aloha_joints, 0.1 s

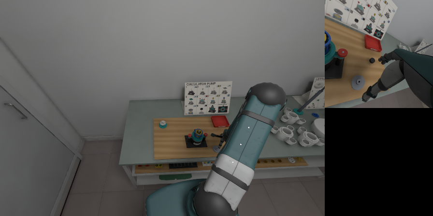R joints 45 51 121 -29 0, 413 -335 902, 0 0 -100, 71 -71 0, 96, tips 16 -12 123, 24 105 124, 7 106 126. Torso joints 787. Camera 18 158 1739, 67 -12 -73, -18 -98 0
[0.790, 0.887, 2.113, -0.501, -0.003, 1.00, 0.016, -0.012, 0.123, 0.024, 0.105, 0.124, 0.007, 0.106, 0.126, 0.787]

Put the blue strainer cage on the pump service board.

[0.787, 0.861, 2.125, -0.487, -0.001, 0.85, 0.015, -0.001, 0.124, 0.024, 0.092, 0.125, 0.007, 0.094, 0.125, 0.787]
